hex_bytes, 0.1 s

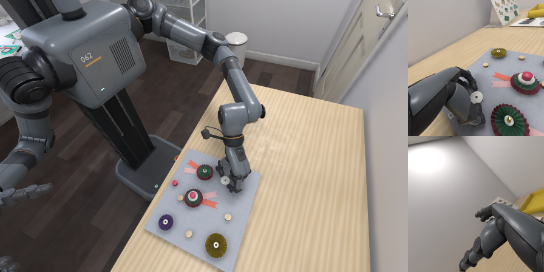R -316 316 73, 100 3 7, 7 -27 -96, 96, tips 17 -13 122, 29 106 124, 6 107 125, -18 107 121. L 42 595 245, -34 92 -18, -58 -6 81, 18, tips 17 -21 108, 26 -68 109, 6 -44 75, -13 -40 67. Camera 602, -4 81 59, 100 5 0

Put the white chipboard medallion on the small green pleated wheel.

8008008008008008000008008008008008008008008008008008008007FD7F97FF800800800DB28007F48047FE816800800800800800800800
